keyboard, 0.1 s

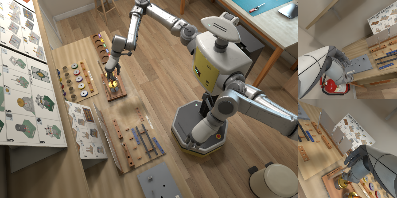R -304 986 789, 0 100 0, -64 0 -77, 26, tips 15 29 134, 26 72 135, 7 72 136, -11 43 72. L 131 807 273, 0 100 0, 76 0 65, 35, tips 14 -25 134, 26 -77 136, 7 -77 135, -11 -43 71. Base. Camera 2061, -7 85 52, 100 8 0

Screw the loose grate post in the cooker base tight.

R> f7 x4 thumb 0 4 0 index 0 -2 0 middle 0 -5 -1 L> x1
